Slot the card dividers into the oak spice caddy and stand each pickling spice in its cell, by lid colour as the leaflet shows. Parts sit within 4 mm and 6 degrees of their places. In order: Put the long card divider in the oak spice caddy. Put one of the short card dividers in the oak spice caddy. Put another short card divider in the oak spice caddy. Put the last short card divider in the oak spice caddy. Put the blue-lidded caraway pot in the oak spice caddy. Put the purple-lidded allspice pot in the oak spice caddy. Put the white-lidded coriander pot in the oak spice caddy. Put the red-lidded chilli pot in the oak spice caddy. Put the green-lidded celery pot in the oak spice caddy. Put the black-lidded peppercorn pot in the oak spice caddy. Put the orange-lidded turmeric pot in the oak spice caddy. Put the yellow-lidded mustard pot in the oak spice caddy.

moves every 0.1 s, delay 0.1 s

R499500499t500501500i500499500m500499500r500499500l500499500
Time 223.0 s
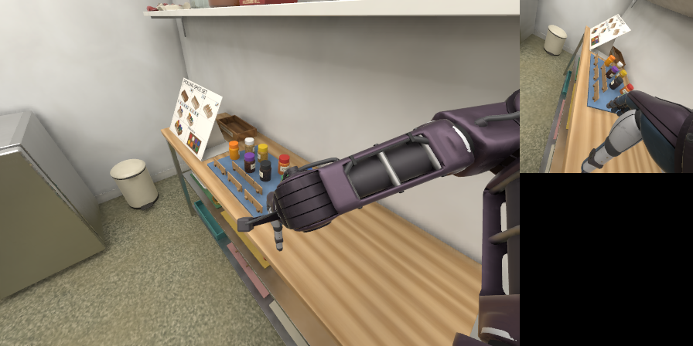C538 R512588317500600500489500599081t513490603i518589604m503590605r489590602l476588586e580524299 E493538

R502501505501501501500t500512501i500488501m500488500r500488500l500491504e504500498
R506502515502503503500t500512501i500486501e510503495
R511504526502505505500t500514500i500487500m500488500r500489500l500492504e516510494
R514506533503507507500t500512500i500489500m500488500r500489500l501485503e520516494
R517507537504508508500t500513500i500488500m500488500r500488500l501483502e520519494
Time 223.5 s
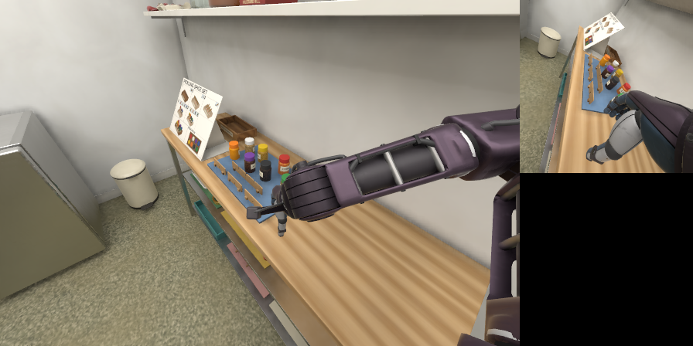C538 R515589325495600502493498600058t513504604i518573605m503576605r490577602l476578590e583526297 E493538

R517508538504508508500t500513500i500488500m500488500r500488500e519519494
R515507534504506507500t500512500i500488500m500488500r500488500l500490500e514516495
R511505527504505505500t500510500i500495500m500489500r500488500l500496500
R507503516503504503500t500503500i500494500m500494500r500494500l500496500
Rt500503500m500496500r500496500l500497500
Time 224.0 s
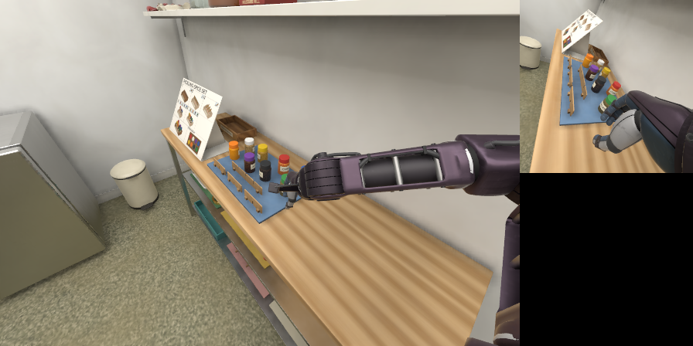C538 R522593342484598509506491599023t513522605i518558605m503557606r489557602l477559592e591534295 E493538

Rt500504499i500496499m500498499l500498500
R499499499500500500500t501513497i500493498m500496499
Rt500503499i500498499m500498499
Rt501507498i500496499m500497499
Rt499494502i500504502m500502501
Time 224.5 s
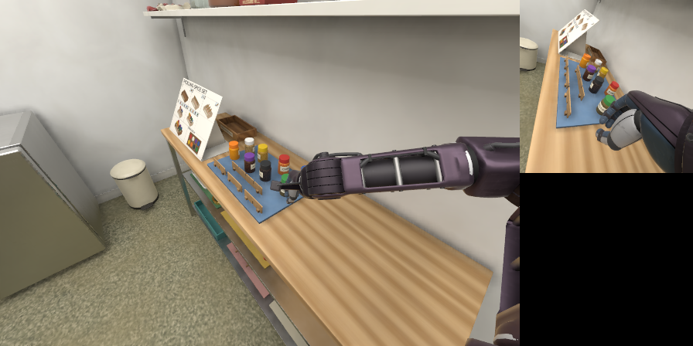C538 R523593343483598510507491599009t513530603i518551604m503552604r490555602l477557592e591535295 E493538

Ri500504501m500502501
R498499499
hold
R498499499
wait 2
R499500499
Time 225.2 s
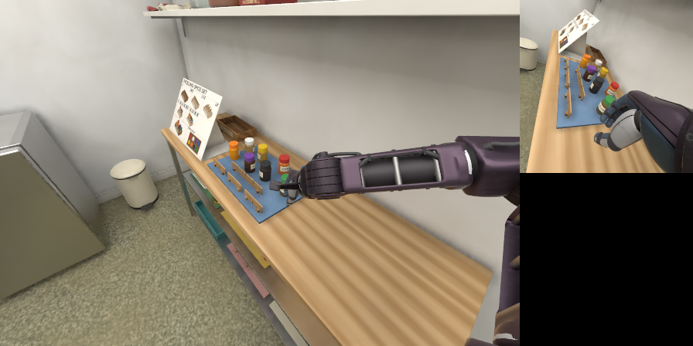C538 R522593343483598510507491599017t512524605i518555605m503554605r490555602l477557592e591535295 E493538

B501502499
B505507497
B510513495
B515520492
B519527489
B523533486
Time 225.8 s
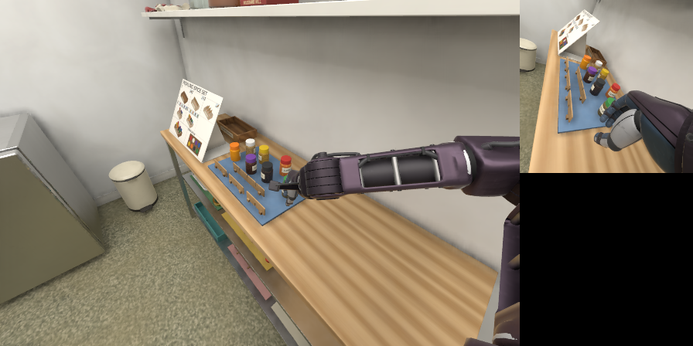C538 R522593343483598510507491599017t512524605i518555605m503554605r490555602l477557592e590535296 E493538

B528538484
B531543483
B534547481
B537550479
B539553478
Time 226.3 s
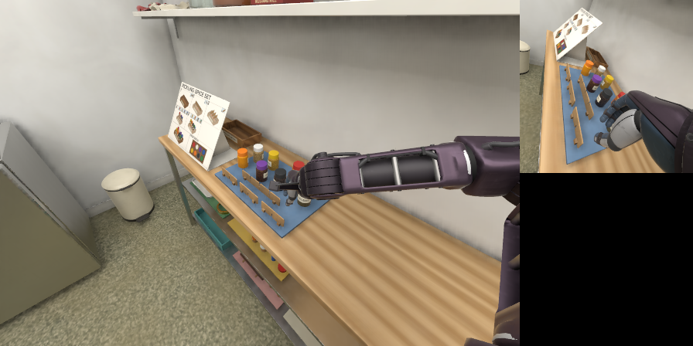C538 R522593343483598510507491599017t512524605i518555605m503554605r490555602l477557592e590535295 E493538

B541555477
B542557476
B542557476
B541556477
B541555477
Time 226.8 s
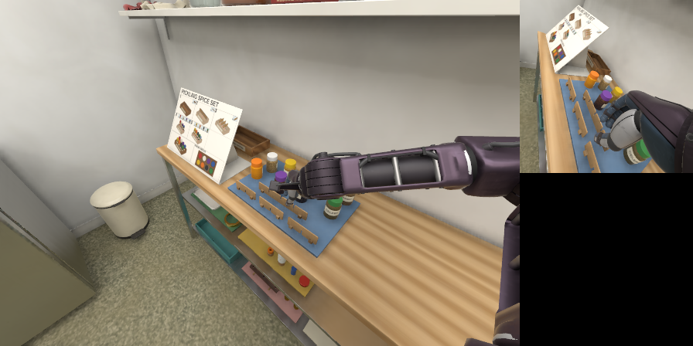C538 R522593343483598510507491599017t512524605i518555605m503554605r490555602l477557592e591535295 E493538

B540554477
B537551479
B535548481
B532544482
B529539483
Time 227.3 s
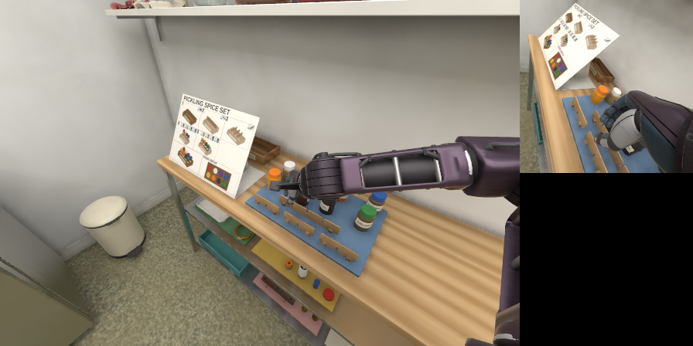C538 R523593343483598510507491599017t512524605i518555605m503554605r490555602l477557592e592535295 E493538

B524533486
B520528489
R500499498 B515521491
B511515494
B506508497
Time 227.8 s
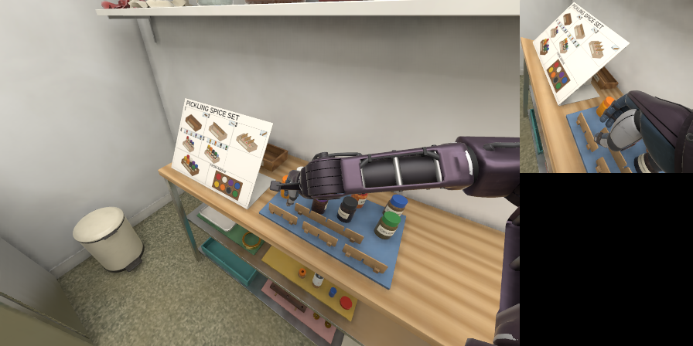C538 R523593342483598510507491599017t512524605i518555605m503554605r490555602l477557592e592535295 E493538

hold
hold
R513501498501504501500
R526504499503508502500
R539506499504512504500
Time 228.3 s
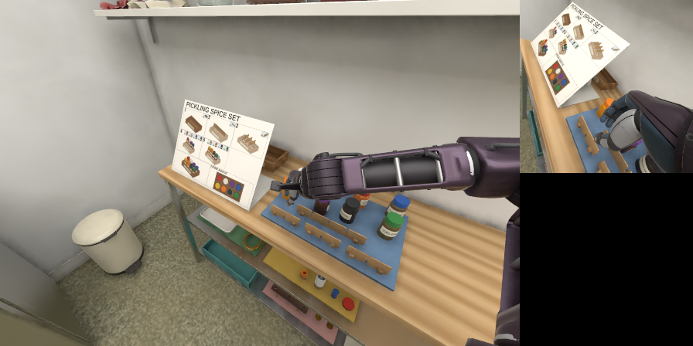C538 R524593343483598511509491599017t512524605i518555605m503554605r490555602l477557592e592535294 E493538

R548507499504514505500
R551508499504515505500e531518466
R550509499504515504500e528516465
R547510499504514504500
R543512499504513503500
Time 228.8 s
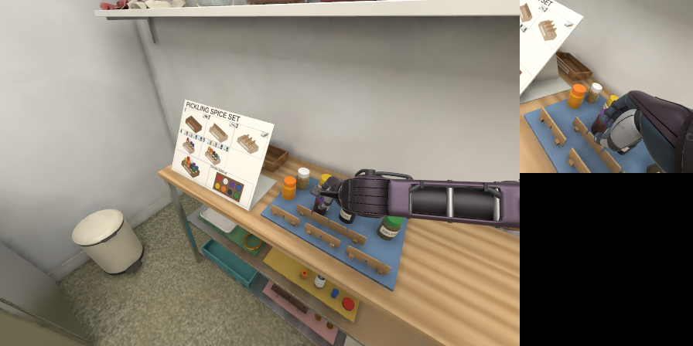C538 R547597343479595522533486593017t512524605i518555605m503554605r490555602l477557592e607544279 E493538

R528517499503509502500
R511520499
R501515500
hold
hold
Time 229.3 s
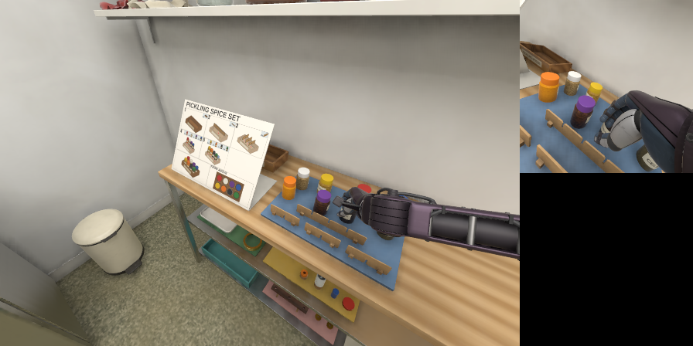C538 R560604343479593529545483588017t512524605i518555605m503554605r490555602l477557592e612551271 E493538

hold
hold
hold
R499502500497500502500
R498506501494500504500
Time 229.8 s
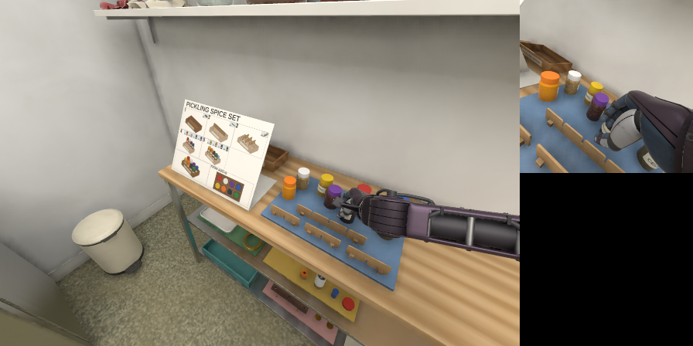C538 R560605343479593529545483588017t512524605i518555605m503554605r490555602l477557592e612551271 E493538

R498514501494500504500
R497522501495500503500t500506500i500496500m500495500r500494500l500495500
R498529500497501502500
R499531500t500506500i500496500m500495500r500494500l500494500
R499527499t500506500i500496500m500495500r500494500l500494500
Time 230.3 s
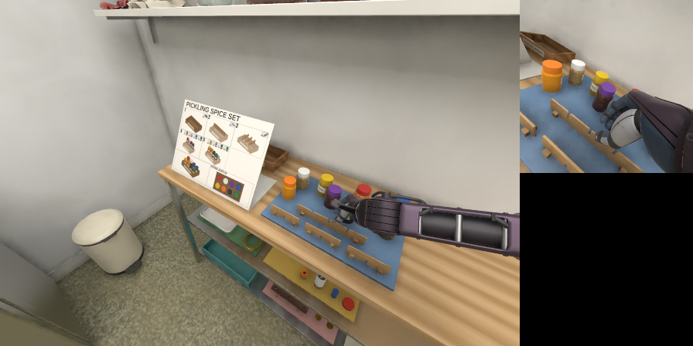C538 R559613343473594521546494589010t512528605i518552605m503551605r489551603l477553592e611552274 E493538

R500521499t500506500i500496500m500495500r500494500l500494500
R499511499t500506500i500495500m500495500r500495499l500494500
Rt500503500i500495500m500495500
R499500500t501506498i500499499m500499499r500498500l500497500
Rt501511496i500497498m500498498
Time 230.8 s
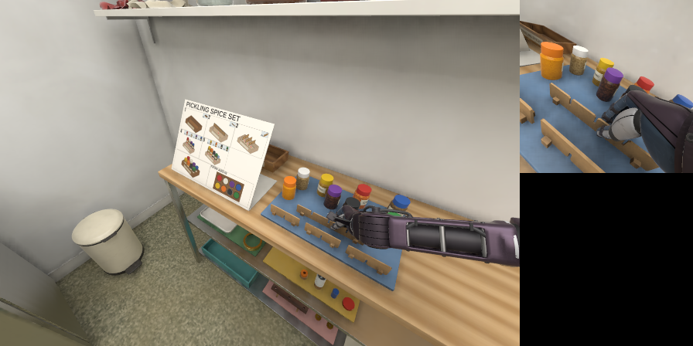C538 R559622343473594521546494588000t512534606i518547606m503545606r489543602l476545592e610555276 E493538

Rt501515494i499495498m500497498
R499496500t501513495i499494498r501497499
R499489499m501496498
R499478499i500493497r501496498
R499468499
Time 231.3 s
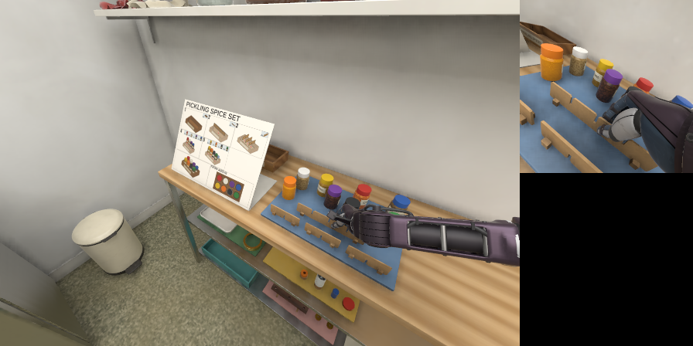C538 R559621343473594521546494588000t513536605i517548605m503546606r490543603l476543592e610555276 E493538

R501460500
R503455502500501500500t500512495r500499500
R512458506499503501500
R525465513498506502500
R536474518497509502500
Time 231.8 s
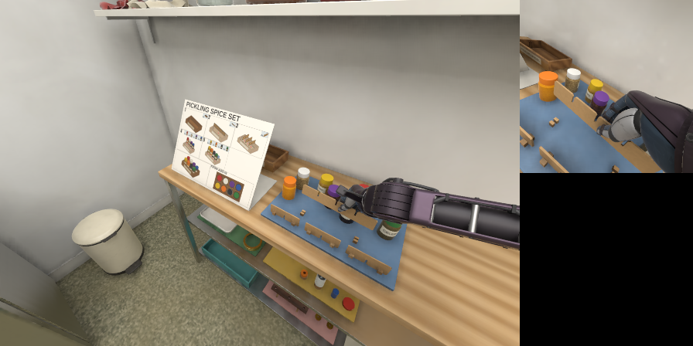C538 R561601344473594521548494588000t513536605i518548605m504545605r490542603l476543592e613551270 E493538

R543481522497511502500
R545485523497511503500
R545486523497511503500
R541487521498510502500
R534489518498509501500
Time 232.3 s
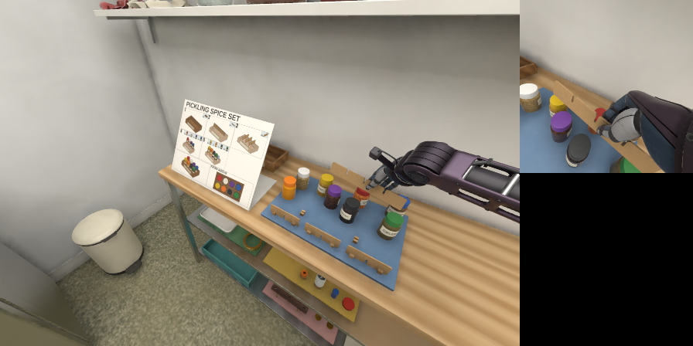C538 R583591355472594520563502578000t513536604i518548605m504545605r490542603l476543592e614549268 E493538

R523493512499507501500
R510496505
hold
R499499499t499511496r500498499
hold
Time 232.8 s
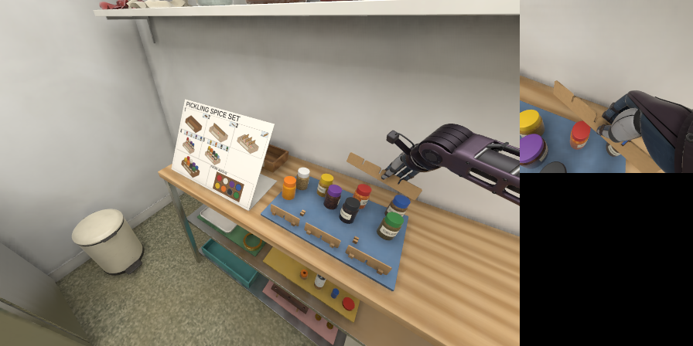C538 R593588360472594521570505572000t513536604i518548605m504545605r490542603l476543592e613548270 E493538

B501501501
B507501506
B518502516
B531503528
B543505539
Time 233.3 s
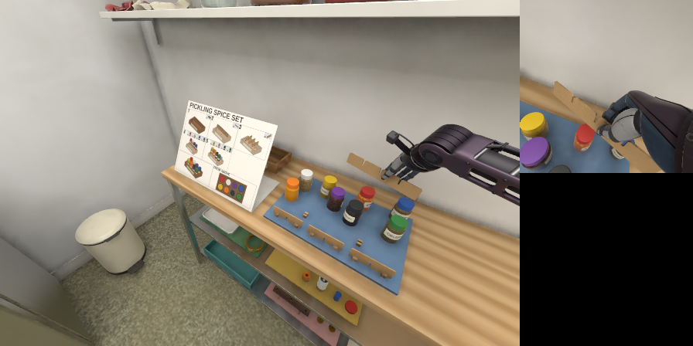C538 R593588360472593522570504572000t513535605i518548605m504545605r489542602l476543592e612549271 E493538

B552507548
B559508554
B562509557
B563509558
B561509557
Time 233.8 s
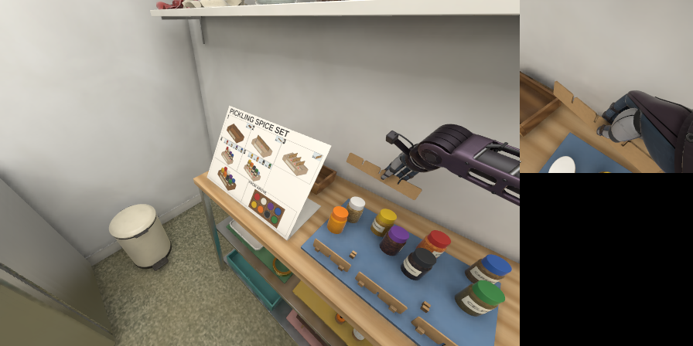C538 R593588360472594521570505572000t513535605i518548605m504545605r489542602l476543592e612548270 E493538

B556508552
B549507546
B539505537
B528503526
B515501514
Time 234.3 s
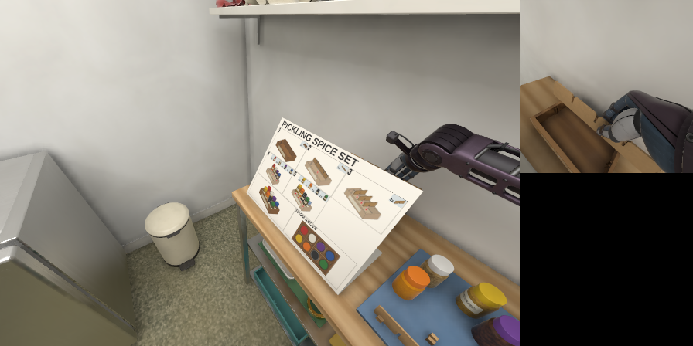C539 R593589359472594521570505572000t513535605i518548605m504545605r489542602l476543592e613548268 E493538

hold
hold
hold
hold
hold
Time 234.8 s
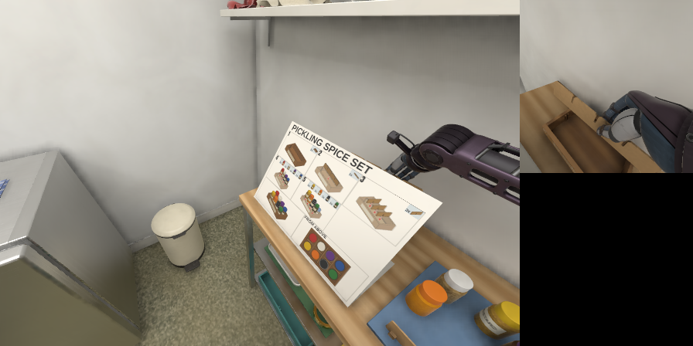C538 R593588360472594521570504572000t513535605i518548605m504545605r489542602l476543592e613548270 E493538

hold
hold
R506513499501503500500
R511528499501505500500
R512538499501505500500
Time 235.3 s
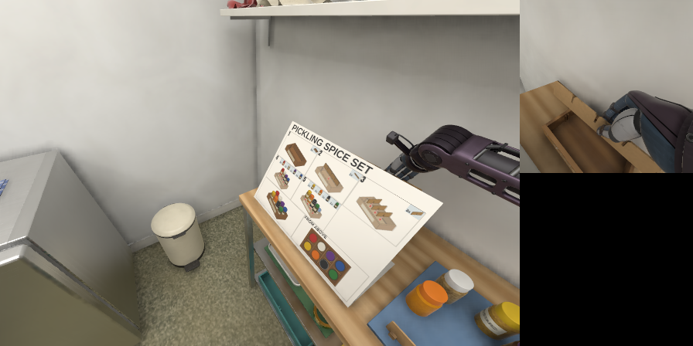C538 R594590360472594522570504571000t513535605i518548605m504545605r489542602l476543592e613549270 E493538

R508538499502503498500
R503534498503502497500t498511496m500498499r501497499
R499528498503501497500
R498519498
R499510499501500498500
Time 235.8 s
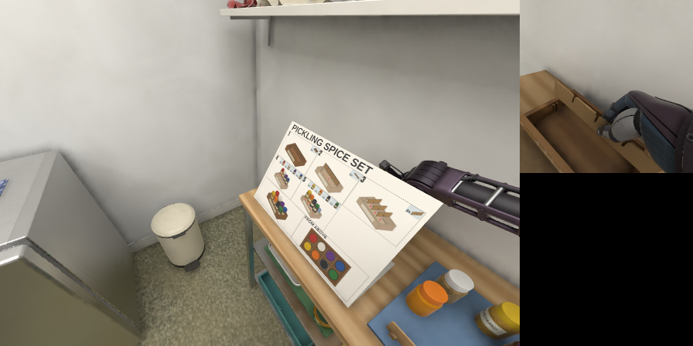C538 R598608360476593527574500567000t512535605i518548605m504545605r490541602l476543592e613554269 E493538

R499504500
R499501500
hold
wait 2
R499501499500499500500
R499503499
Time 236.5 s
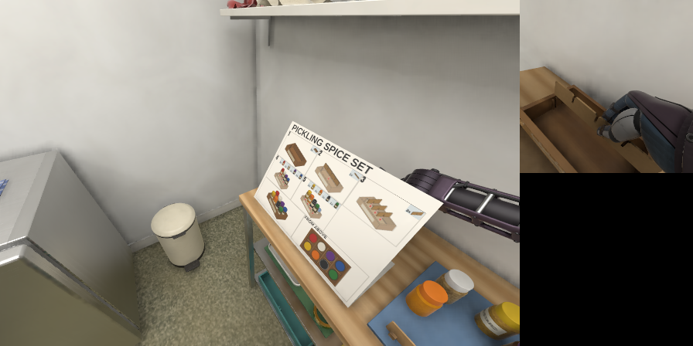C538 R598611360478594527574498567000t512535605i518548605m504545605r490541602l476543592e613554270 E493538

R500504499500499500500
R499503499
R499503499500500499500
R499504499
R499506499501500499500
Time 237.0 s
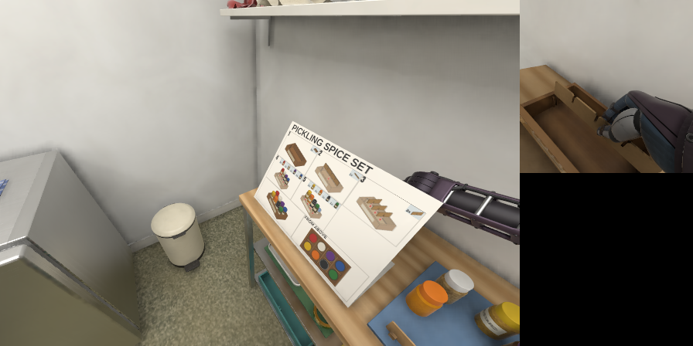C538 R598613360478594527573498568000t512535605i518548605m504545605r490541602l476543592e613555270 E493538

R498507499501500499500
R498507499501500498500
R499505499
R499503500
hold
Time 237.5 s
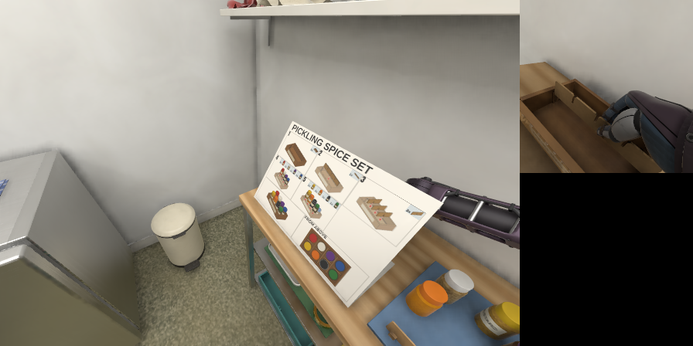C538 R598616359480594528573495568000t512535605i518548605m504545605r490541602l476543592e613556271 E493538

hold
hold
R499504499500500499500
R499509499501499499500
R499514499501499498500
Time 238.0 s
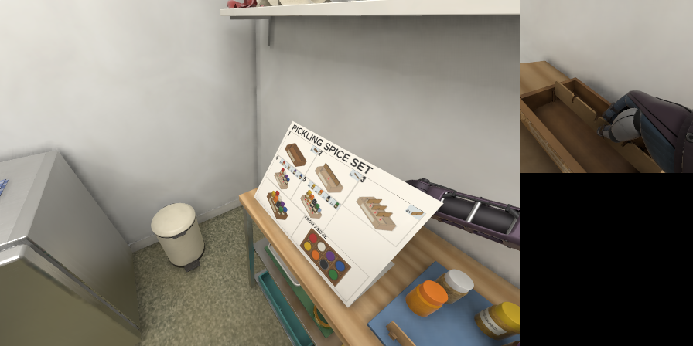C538 R598618360481594528573495568000t512535605i518548605m504545605r490541602l476543592e612556271 E493538

R499514499501500498500e498501506
R498510499
R498503500501500499500
R499500499
hold
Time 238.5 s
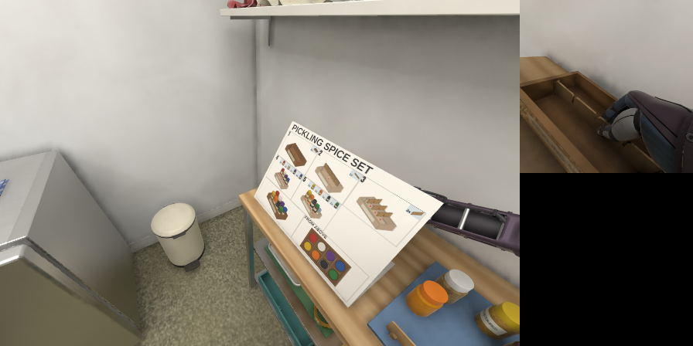C538 R597623359482594530573492568000t512535605i518548605m504545605r490541602l476543592e612557273 E493538

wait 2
Rt499509497i500495499r500499499
R499499499t500503499i500498500m500499500
Rt500499500i500501500m500501500r500501500l500501500
Rt500497500i500503500m500503500r500503500l500504500
Rt499495500i500505500m500505500r500504500l500505500
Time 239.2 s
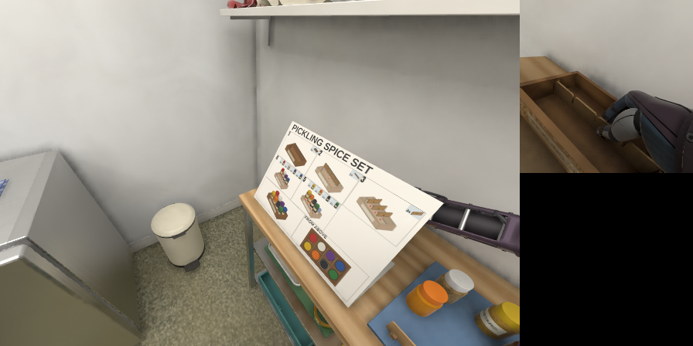C538 R597623359483594530573492568000t513534605i518549606m504546605r490542602l476543592e612557272 E493538

R499497500t499489499i500509499m500508500r500512500l500513500
R500486500499500502500t500492500i500505500r500510500l500510500
R500473500497500505500i500501500r500508500
R500463500496500507500
R500459500496500507500
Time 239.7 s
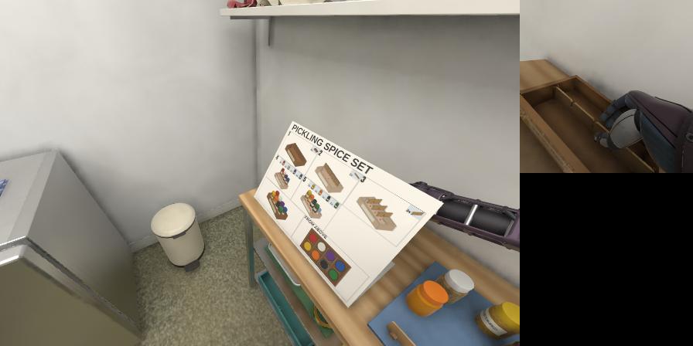C538 R597617359480594528573496568018t512524605i518556605m504554605r490553602l476556592e612555271 E493538

R500462500496500507500
R499469499497500506500
R499482500
R499493500
hold
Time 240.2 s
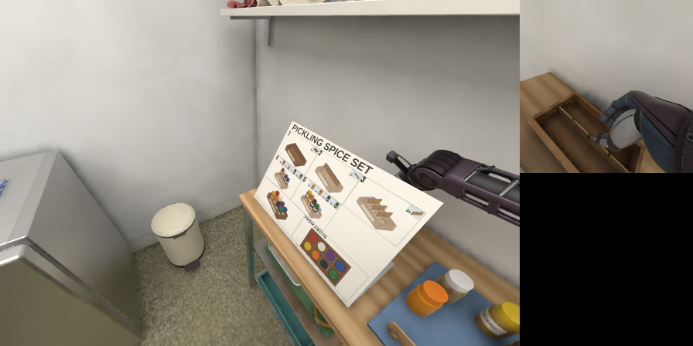C538 R597601359470593523573507568018t513524605i518555605m504554605r490555602l476556592e614552268 E493538

hold
hold
hold
R500500500
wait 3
Rt500499500i500502501
Rt500492501i500510502m500506501r500496498l501499499
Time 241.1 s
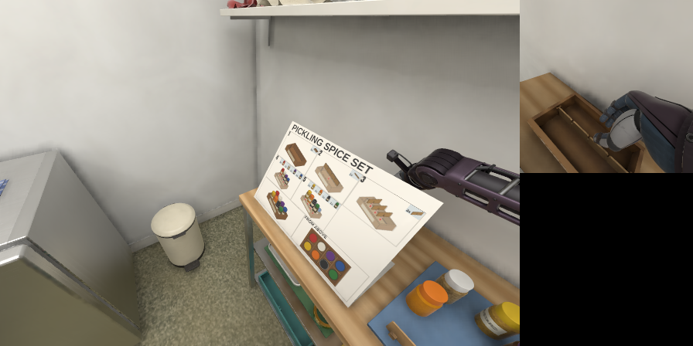C538 R598601359470593523573507568018t513524605i518555605m504554605r490555602l476556592e614552268 E493538

Rt500480501i501519502m500517502r501485487l503490495
Rt500471499i502528499m501526501r502478470l506478481
Rt500474497m501527499r502484463l505479469
Ri501514497m501519498r501496472l502489466
Ri500506498r500501484l500499480
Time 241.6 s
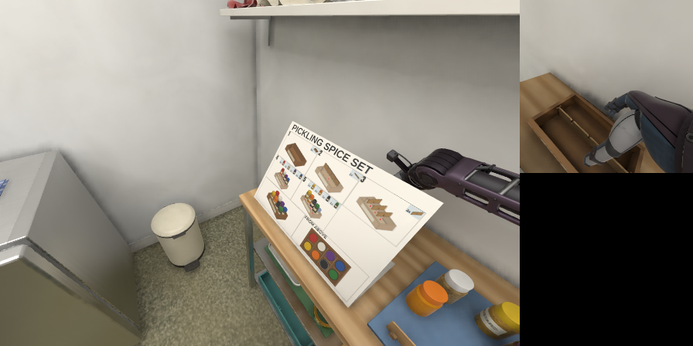C538 R598601359470593523573507568077t513494604i520585606m505583606r492532567l482532566e614552268 E493538

Rr500500495l500500493
Rr500500496l500500496
Rr500500498l500500498
Rl500500498
Rl500500499
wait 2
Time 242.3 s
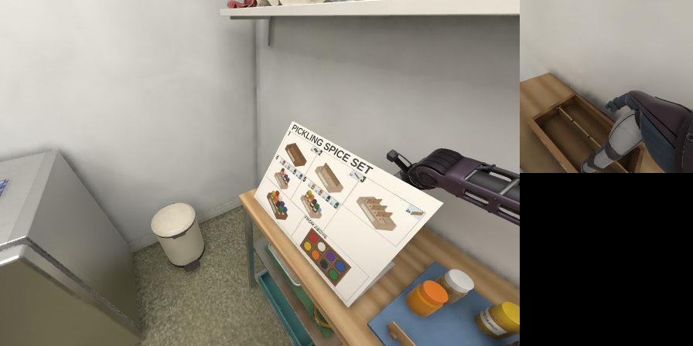C538 R598601359470593523573507568081t513490603i520588605m505589605r492533556l482533550e614552268 E493538

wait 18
R500498499t500501501i500499500m500499500
R501490496499498499500t500517502i500488501m500488500
R502480492499496498500t500517501i500489500
R504470487498493497500i500492499m500489500
R506466484498492497500t500509500i500492499m500488500
R505470484498492497500t500514500i500489500m500488500
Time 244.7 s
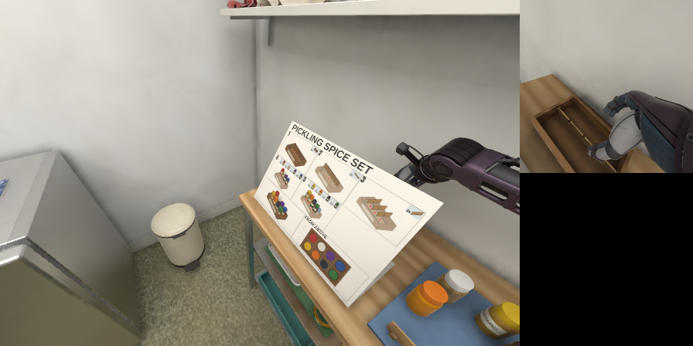C538 R599592356471594519568506573056t513507604i519575605m505576605r492533556l482533550e615551265 E493538

R504477488498494497500t500515500i500488500m500488500
R502487494t500512500i500488500m500488500
R500495498499498500500t500503500i501491500m500491500
Rt500503499i500498500m500497499r500500499
R499500500500500500500t500503500i500496500m500495500
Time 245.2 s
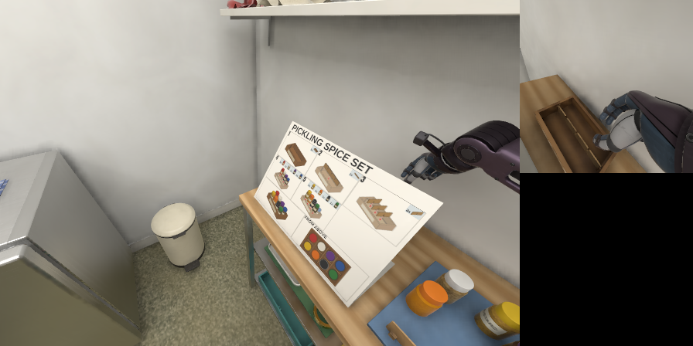C538 R601584352472595515563506578024t513522605i520558605m505558606r492533556l482533550e616551261 E493538

Rt500503499i500498499m500498499
Rt501506499i500495499m500496499r500501499l501501499
Rt500501500i500499500m500499500r500501500l501500500
Ri500499501m500499501r500500501 B500502497
Rt500501500i500499500m500499500r500500501 B501507489
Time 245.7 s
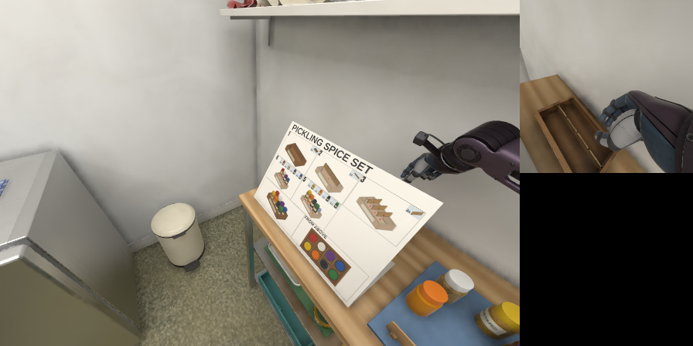C538 R601585352473595515563506578016t513526604i520555605m505555605r492534555l483533550e616551261 E493538

Rt500499500i500499500m501500500 B503515476
R497498499 B505523463
B506530452
B508535444
B509540435
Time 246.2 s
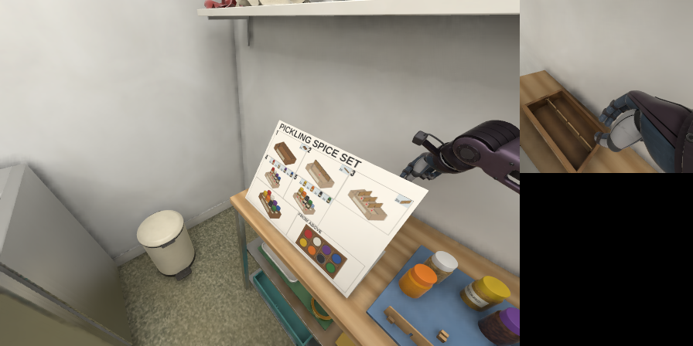C538 R600584352473595515563506578016t513525604i520554605m506554605r492534556l483533550e617551264 E493538

B510543429
B511546425
B512547423
B512547424
B511545427
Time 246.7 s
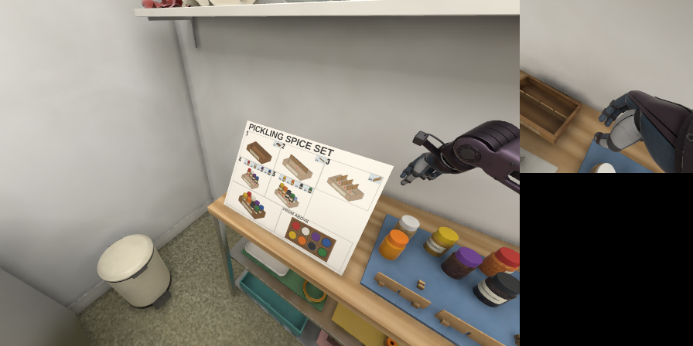C538 R601584352473595515563506578017t513525604i520554605m506554605r492534556l483533550e617551265 E493538

B510542431
B508538438
B507533446
B506527456
B504520468
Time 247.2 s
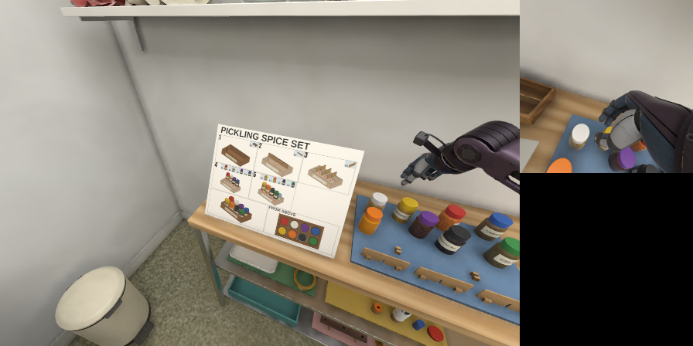C538 R601584352473595515563506578017t513525604i520554605m506554605r492534556l483533550e617551263 E493538

B502512481
B501504493
hold
hold
hold
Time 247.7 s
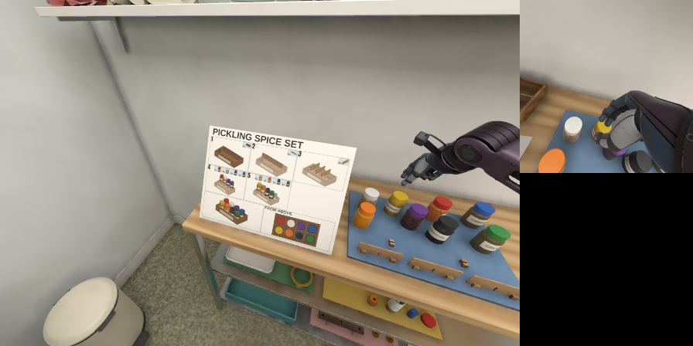C538 R601585352472595515563506577017t513525604i520554605m506554605r492534556l483533550e616551261 E493538

hold
hold
hold
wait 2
R499500499e500495499
Re501491499
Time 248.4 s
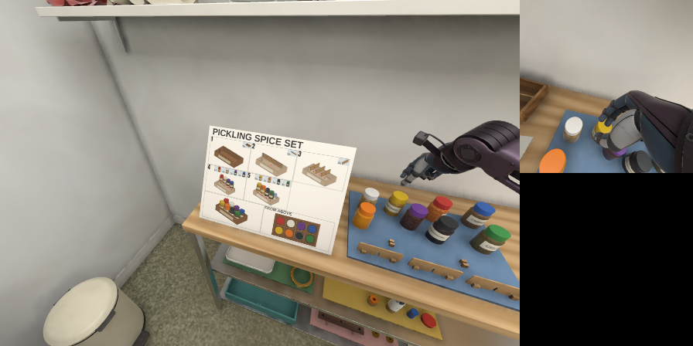C538 R601585352473595515563506578017t513525604i520554605m506554605r492534556l483533550e616551261 E493538

R499500500e501487498
Re501486499
Re501484499
Re500483499
Re500483499
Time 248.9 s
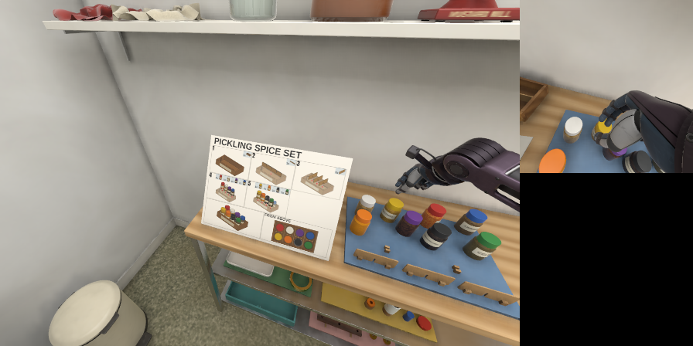C538 R601594352472595515563506578017t513525604i520554605m506554605r492534556l483533550e616554261 E493538

Re500484500
R499499499e500485500
Re500487500
hold
Re500495500
